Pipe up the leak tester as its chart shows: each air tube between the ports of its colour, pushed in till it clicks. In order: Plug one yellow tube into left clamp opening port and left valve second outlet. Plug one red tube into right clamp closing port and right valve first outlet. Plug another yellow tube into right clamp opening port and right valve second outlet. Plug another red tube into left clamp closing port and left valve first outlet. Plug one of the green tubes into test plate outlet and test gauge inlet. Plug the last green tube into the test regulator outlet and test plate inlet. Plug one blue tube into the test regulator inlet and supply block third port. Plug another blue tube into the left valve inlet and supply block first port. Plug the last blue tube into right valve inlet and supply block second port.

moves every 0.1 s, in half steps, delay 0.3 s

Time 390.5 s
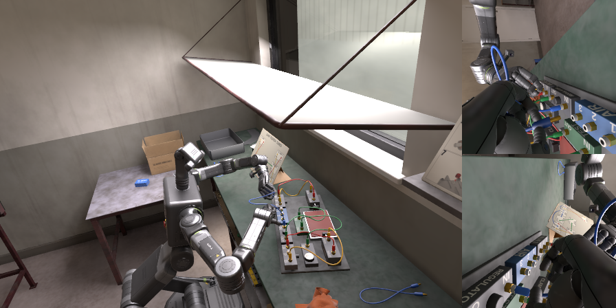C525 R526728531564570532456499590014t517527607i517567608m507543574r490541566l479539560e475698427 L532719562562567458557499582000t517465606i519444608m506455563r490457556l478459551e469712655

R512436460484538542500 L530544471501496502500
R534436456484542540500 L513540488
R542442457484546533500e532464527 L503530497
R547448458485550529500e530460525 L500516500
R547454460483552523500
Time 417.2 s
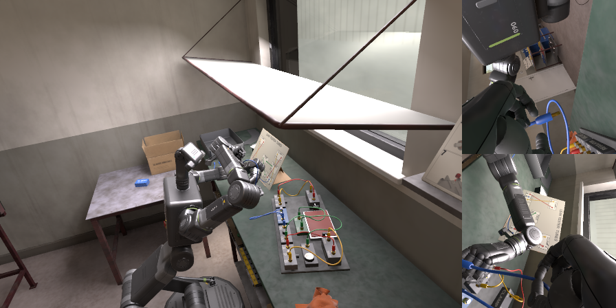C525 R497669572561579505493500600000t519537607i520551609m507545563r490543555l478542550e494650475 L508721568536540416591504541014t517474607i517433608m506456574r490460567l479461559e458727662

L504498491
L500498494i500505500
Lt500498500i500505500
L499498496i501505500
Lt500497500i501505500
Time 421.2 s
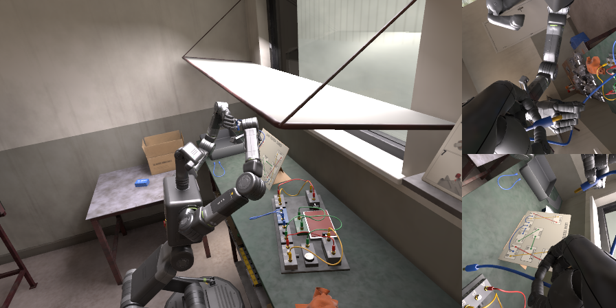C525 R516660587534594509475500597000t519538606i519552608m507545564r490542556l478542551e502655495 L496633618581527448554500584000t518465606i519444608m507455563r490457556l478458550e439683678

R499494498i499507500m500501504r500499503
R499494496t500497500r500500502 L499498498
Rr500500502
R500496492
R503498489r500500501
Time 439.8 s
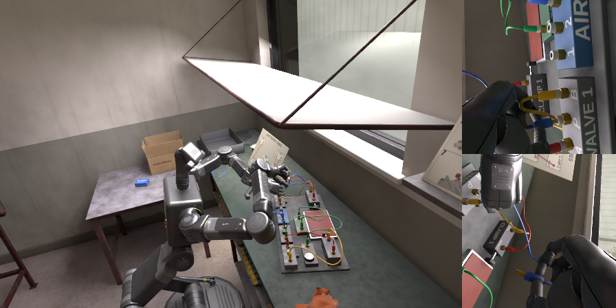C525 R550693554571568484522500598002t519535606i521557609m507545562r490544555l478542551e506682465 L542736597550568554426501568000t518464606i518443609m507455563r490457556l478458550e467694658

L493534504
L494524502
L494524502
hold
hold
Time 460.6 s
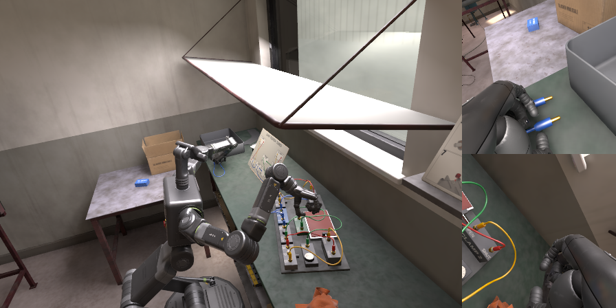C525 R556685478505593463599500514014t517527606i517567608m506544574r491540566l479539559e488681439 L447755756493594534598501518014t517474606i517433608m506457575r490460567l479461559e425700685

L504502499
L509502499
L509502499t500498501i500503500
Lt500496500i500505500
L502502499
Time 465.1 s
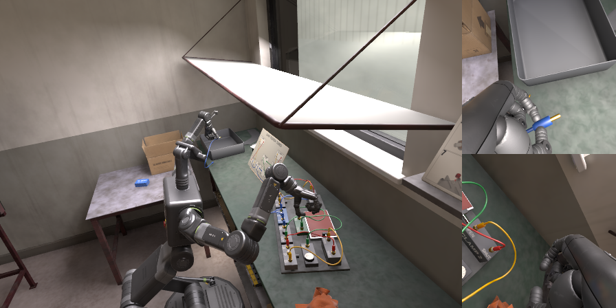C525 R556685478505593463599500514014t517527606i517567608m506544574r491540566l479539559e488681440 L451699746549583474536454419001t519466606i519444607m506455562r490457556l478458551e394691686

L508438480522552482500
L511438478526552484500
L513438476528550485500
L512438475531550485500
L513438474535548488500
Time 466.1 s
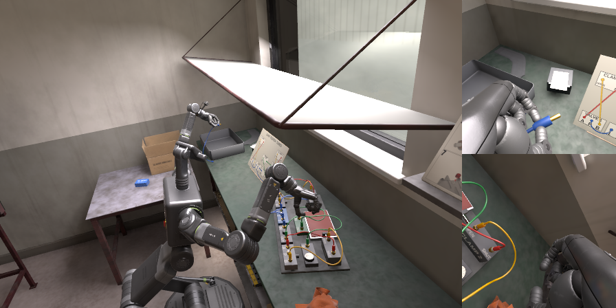C525 R556685478505593463599500514014t517527606i517567608m506544574r491540566l479539559e488681440 L456670735544586473449499414001t519466606i519444607m506455562r490457556l478458551e393688686

L522446462547538497500
L523448460548536498500
L525452458548534498500
R497500500 L528456456549532500500
R494504512 L531458454550532502500
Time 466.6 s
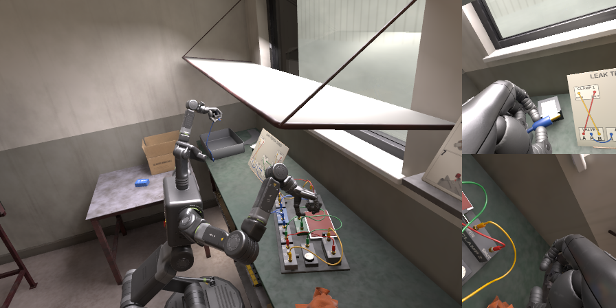C525 R556685478505593463599500514014t517527606i517567608m506544574r491540566l479539559e488681440 L462657728541591493424530442001t519466606i519444607m506455562r490457556l478458551e395685686

R490510527 L534462451550532502500e503490498
R483518546 L536468448551530503500e502490499
R476526560 L536474448552528505500
R469532581499496498500 L540482445552528505500t500491495i502508496
R464538599496490498500 L543488446551528506500
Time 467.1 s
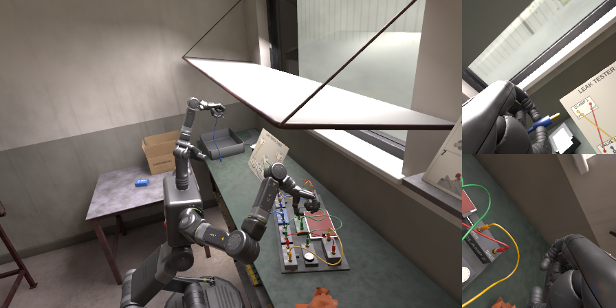C525 R554687483505593463599500514014t517527606i517567608m506544574r491540566l479539559e489681441 L470647718542588521413545481001t519466606i519444607m506455562r490457556l478458551e397683685

R459540612492478496500 L547494445552528508500
R456538619487466495500e534490545 L547498442555528508500
R455536620484458491500e533488547 L549502441553526509500
R453532621483452490500e533484555 L548502439553526509500
R453528618485448489500 L551504437553526509500
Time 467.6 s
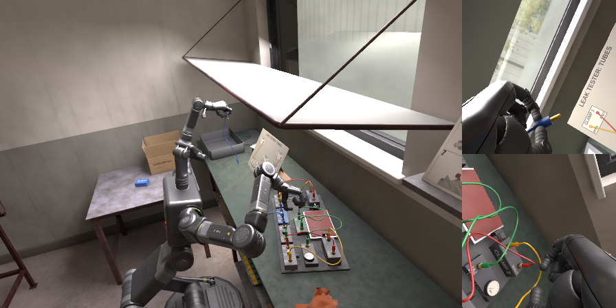C525 R547696504512591460597498524014t517527606i517567608m506544574r491540566l479539559e495681447 L480645707544577546410540519001t519466606i520444608m506455562r490457556l478458551e398682686

R456522614485446489500 L553506433553526509500t500490495i500510494
R458518608486446490500 L555506429553526509500t500491495i500509495e518486497
R461514601488446489500 L558504423550526509500e521480495
R460512596488446486500 L565504405536520506500
R458512593490446485500 L568504391520510503500
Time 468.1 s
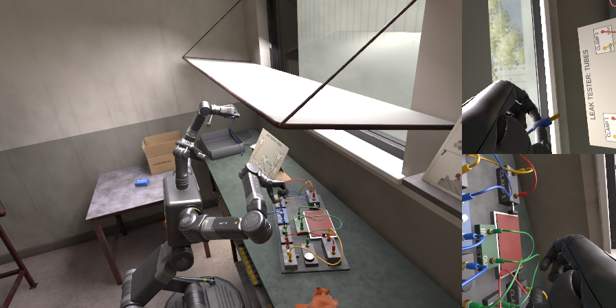C525 R536703537540581458575497566014t517527606i517567608m506544574r491540566l479539559e504677463 L495646691552552568417513554001t519466606i519444608m506455562r490457556l478458551e403680685

R459512592491444487500 L553502377508504501500
R458514590492444486500e513500540 L526498370
R454514588494444485500e513506540 L497490363
R450514586494446485500e513510540 L479484368e529446472
R452520588497444485500e515520538 L473482377
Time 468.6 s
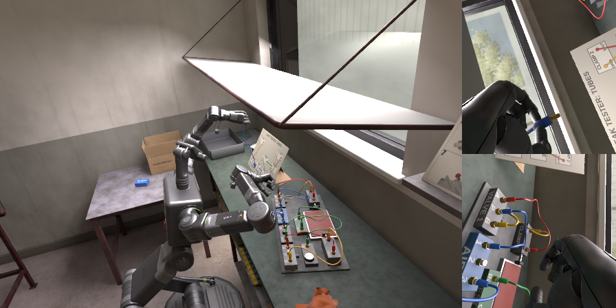C525 R528706559563573473541498591014t517527606i517567608m506544574r491540566l479539559e509678473 L509647668557541571422500563001t519466606i519444608m506455562r490457556l478458551e412674683

R451520590499444484500e514522541 L476482390
R449524592500444486500e514526541 L482484408
R446522594501444484500e514528544 L486484424
R447526598504444485500e512530548 L488488445
R446528604507446485500e512536555 L492492461
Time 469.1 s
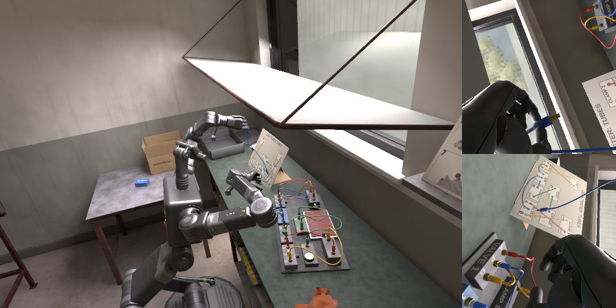C525 R516711586579561508490500599014t517527606i517567608m506544574r491540566l479539559e513681487 L504643636557541571422500563001t519466606i519444608m506455562r490457556l478458551e422659674

R455528610507448485500e507536566 L495494479
R466528615508452487500e503534571
R484524609508464490500
R500518598507476495500
R516510579
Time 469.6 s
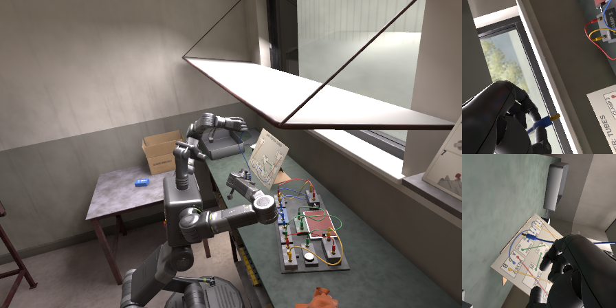C525 R504718614574551545447501585014t517527606i517567608m506544574r491540566l479539559e515688502 L503642628557541571422500563001t519466606i519444608m506455562r490457556l478458551e425654670

R528504561
R530500540502500499500
R524500524
R514498510
hold
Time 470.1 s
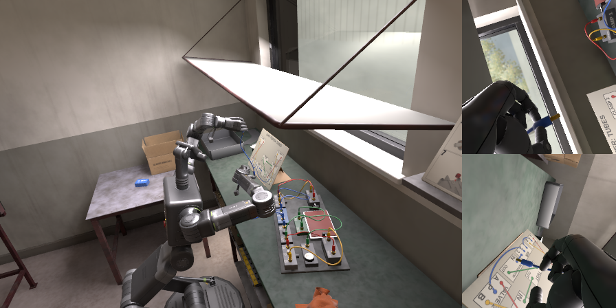C525 R507721634570548554439500579014t517527606i517567608m506544574r491540566l479539559e513691515 L503642628557541571422500563001t519466606i519444608m506455562r490457556l478458551e425654670

hold
hold
hold
hold
hold
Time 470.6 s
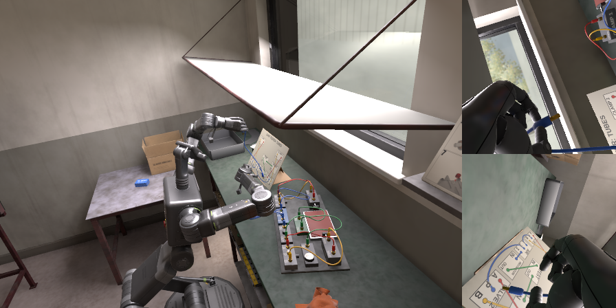C525 R509721635570547554439500579014t517527606i517567608m506544574r491540566l479539559e513691516 L503642628557541571422500563001t519466606i519444608m506455562r490457556l478458551e425654670

hold
hold
hold
hold
hold
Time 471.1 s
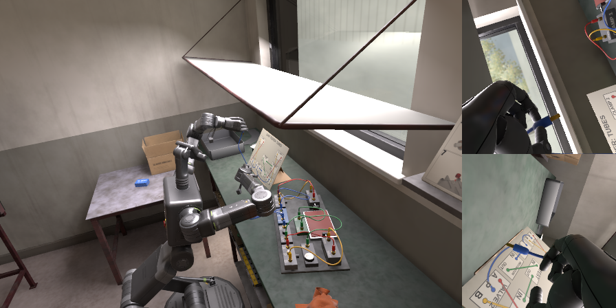C525 R509721635570547554439500579014t517527606i517567608m506544574r491540566l479539559e513691516 L503642628557541571422500563001t519466606i519444608m506455562r490457556l478458551e425654670

hold
hold
hold
hold
hold
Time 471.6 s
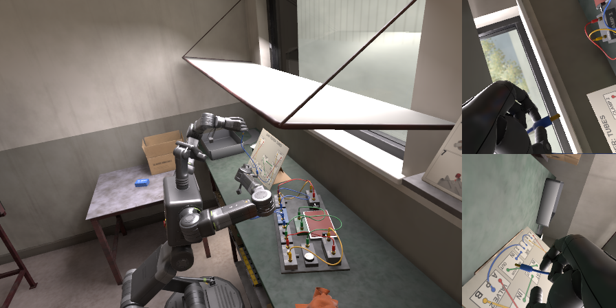C525 R509721635570547554439500579014t517527606i517567608m506544574r491540566l479539559e513691516 L503642628557541571422500563001t519466606i519444608m506455562r490457556l478458551e425654670

hold
hold
hold
hold
hold
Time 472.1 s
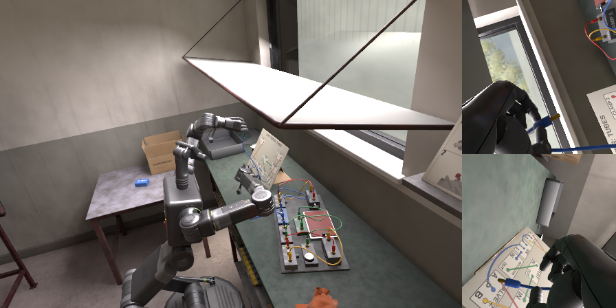C525 R509721635570547554439500579014t517527606i517567608m506544574r491540566l479539559e513691516 L503642628557541571422500563001t519466606i519444608m506455562r490457556l478458551e425654670

hold
hold
Lt499491496
hold
hold
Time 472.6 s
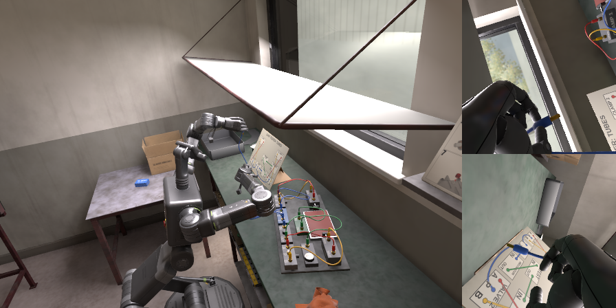C525 R509721635570547554439500579014t517527606i517567608m506544574r491540566l479539559e513691516 L503642628557541571422500563001t519466606i519444608m506455562r490457556l478458551e425654670

hold
hold
hold
hold
hold
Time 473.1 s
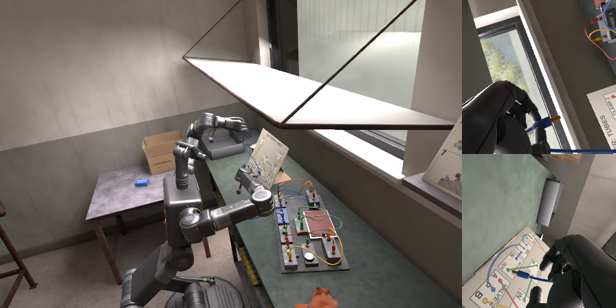C525 R509721635570547554439500579014t517527606i517567608m506544574r491540566l479539559e513691516 L503642628557541571422500563001t518466606i519444608m506455562r490457556l478458551e425654670

hold
hold
hold
hold
hold
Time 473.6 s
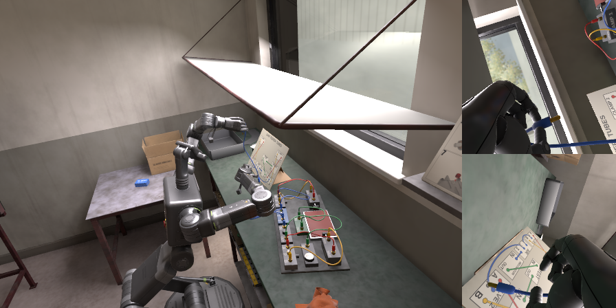C525 R509721635570547554439500579014t517527606i517567608m506544574r491540566l479539559e513691516 L503642628557541571422500563001t518466606i519444608m506455562r490457556l478458551e425654670

hold
hold
hold
hold
hold
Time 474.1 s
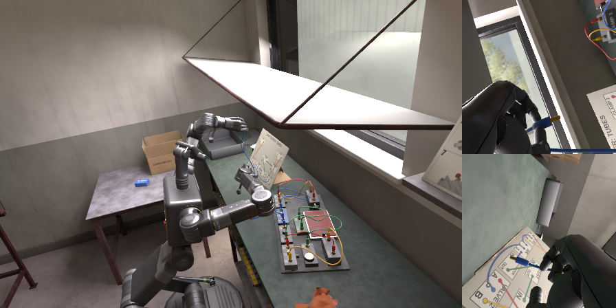C525 R509721635570547554439500579014t517527606i517567608m506544574r491540566l479539559e513691516 L503642628557541571422500563001t518466606i519444608m506455562r490457556l478458551e425654670

hold
hold
hold
hold
hold
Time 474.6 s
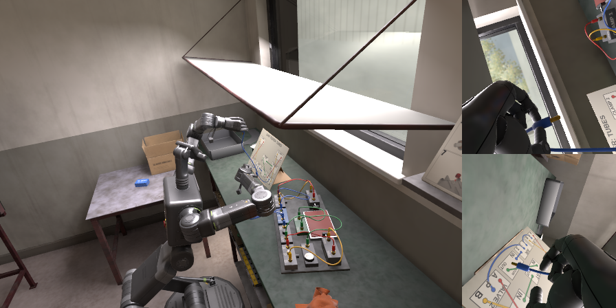C525 R509721635570547554439500579014t517527606i517567608m506544574r491540566l479539559e513691516 L503642628557541571422500563001t518466606i519444608m506455562r490457556l478458551e425654670

hold
hold
hold
hold
hold
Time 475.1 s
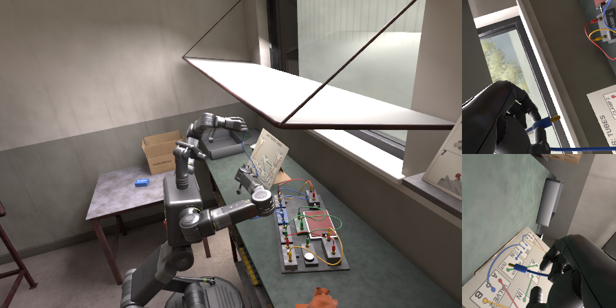C525 R509721635570547554439500579014t517527606i517567608m506544574r491540566l479539559e513691516 L503642628557541571422500563001t518466606i519444608m506455562r490457556l478458551e425654670

hold
hold
hold
hold
hold
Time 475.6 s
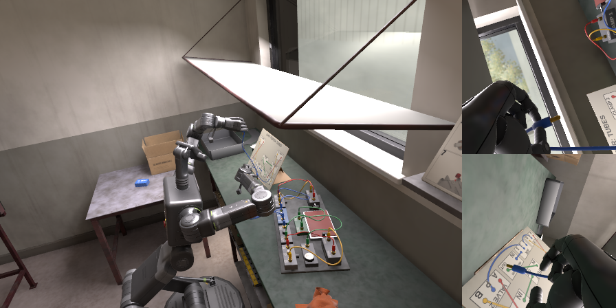C525 R509721635570547554439500579014t517527606i517567608m506544574r491540566l479539559e513691516 L503642628557541571422500563001t518466606i519444608m506455562r490457556l478458551e425654670

hold
hold
hold
hold
hold
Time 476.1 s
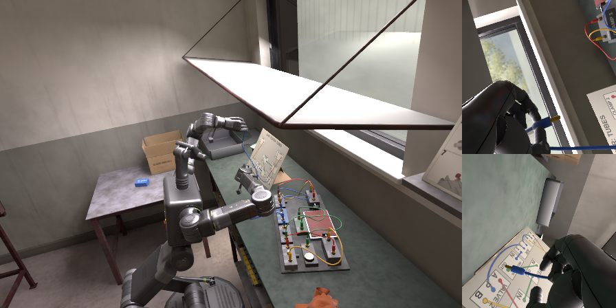C525 R509721635570547554439500579014t517527606i517567608m506544574r491540566l479539559e513691516 L503642628557541571422500563001t518466606i519444608m506455562r490457556l478458551e425654670

hold
Lt502491495
hold
hold
hold
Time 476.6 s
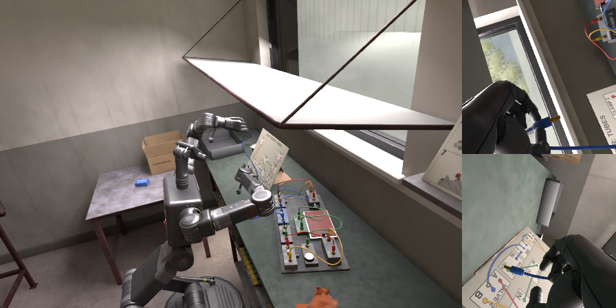C525 R509721635570547554439500579014t517527606i517567608m506544574r491540566l479539559e513691516 L503642628557541571422500563001t518466606i519444608m506455562r490457556l478458551e425654670

hold
hold
hold
hold
hold
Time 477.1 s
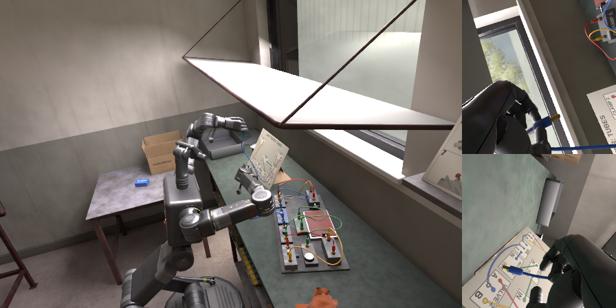C525 R509721635570547554439500579014t517527606i517567608m506544574r491540566l479539559e513691516 L503642628557541571422500563001t519466606i519444608m506455562r490457556l478458551e425654670

hold
hold
hold
R500510507
R501524519500500497500
R506534533499500496500
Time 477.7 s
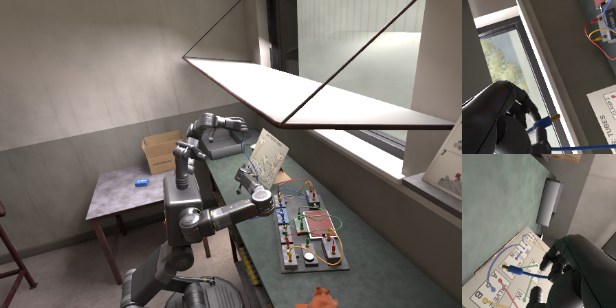C525 R509721635570547554439500579014t517527606i517567608m506544574r491540566l479539559e513691516 L503642628557541571422500563001t519466606i519444608m506455562r490457556l478458551e425654670

R512536538498500494500
R519534541
R523530540499500496500
R527520535e490530531
R526512530e491526526
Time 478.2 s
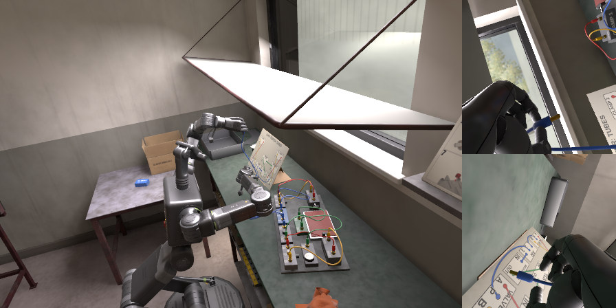C525 R511728642571546553439503579014t517527606i517567608m506544574r491540566l479539559e512695522 L503642628557541571422500563001t519466606i519444608m506455562r490457556l478458551e425654670

R525504522e492516520
R520498515t500502500i500497500e493506515
R511498509t501505500i501495500
R505498504
R503498500i500495500
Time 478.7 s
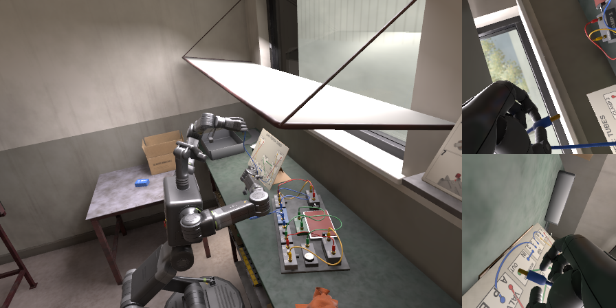C525 R518732651572545553439504579013t517527606i517567608m506544574r491540566l479539559e509701530 L503642628557541571422500563001t519466606i519444608m506455562r490457556l478458551e425654670

R503496500i500495500
R502498499t500501500i501495500
Rt500502500i501495500
R500498497t500503500i501495500
R500496500t500504500i500495500
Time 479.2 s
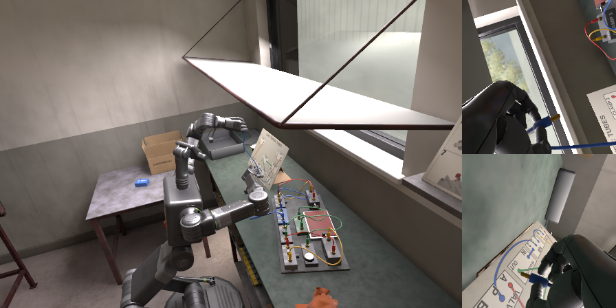C525 R519732652572545554439504579004t518532606i518559608m506544574r491540566l479539559e509701531 L503642628557541571422500563001t519466606i519444608m506455562r490457556l478458551e425654670

Rt500504498i500495497
R500498500t501514492i502487491m500500497r500500497l500501498
Rt503521486i505480485l501500497
Rt503524485i504479484m500500497r500500497l501500497
Rm500500497r500500497l501500498
